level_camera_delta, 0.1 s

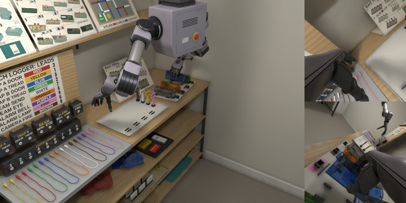R 185 954 2154, -16 99 6, -46 -2 -89, 50, tips 15 15 125, 23 79 126, 5 80 125, -14 78 122, -34 75 109. L -309 856 1488, 0 100 0, 68 0 -73, 96, tips 15 12 123, 26 -105 124, 5 -106 125, -16 -106 122, -40 -102 103. Base. Camera 1060, -1 49 87, 100 2 0

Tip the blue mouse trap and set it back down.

R501527502500499494485t501516498i499489499m500499500r500497500l499499500 L500500500500500500500 B500500500
